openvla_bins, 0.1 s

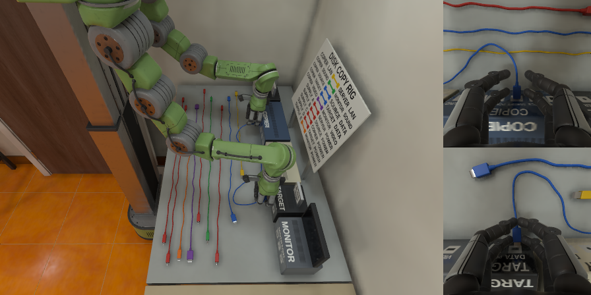R 149 188 924, -9 64 76, -2 -77 64, 0, tips 18 -6 146, 18 7 146, -18 14 147, -18 -15 147. L 141 -130 1161, -15 63 76, 0 -77 63, 23, tips 18 20 147, 18 -19 147, -18 -20 147, -18 20 147. Base. Camera 1677, 2 -63 -77

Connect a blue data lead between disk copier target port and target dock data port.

124 131 131 129 130 128 0 128 128 128 128 128 128 128 128 128 128 128 128 118 125 126 128 128 128 56 128 129 128 128 127 128 128 128 128 128 128 128 128 128 128
